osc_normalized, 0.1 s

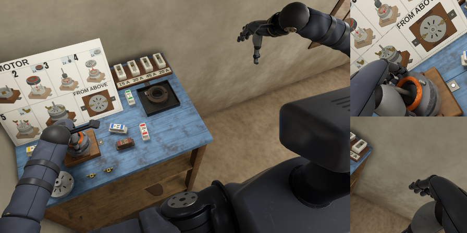R 543 -178 272, 0 0 -100, 100 0 0, 96, tips 15 -12 123, 21 106 124, 4 106 125, -13 107 122, -28 104 102. L 478 480 85, -2 1 -100, -99 -14 1, 81, tips 15 -1 125, 21 -97 126, 4 -97 126, -13 -94 121, -28 -94 108. Base. Camera 16 292 844, 50 -20 -84, -32 -95 3

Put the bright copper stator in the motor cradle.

[0.000, 0.000, 0.000, 0.000, 0.000, 0.000, -1.00, 0.000, 0.000, 0.000, 0.000, 0.000, 0.000, 0.000, 0.000, 0.000, 0.000, 0.000, 0.000, 0.000, 0.000, 0.000, -0.002, 0.001, -0.014, 0.000, 0.000, 0.000, -0.38, 0.000, 0.000, 0.000, 0.000, 0.000, 0.000, 0.000, 0.000, 0.000, 0.000, 0.000, 0.000, 0.000, 0.000, 0.000, 0.000, 0.000, 0.000]
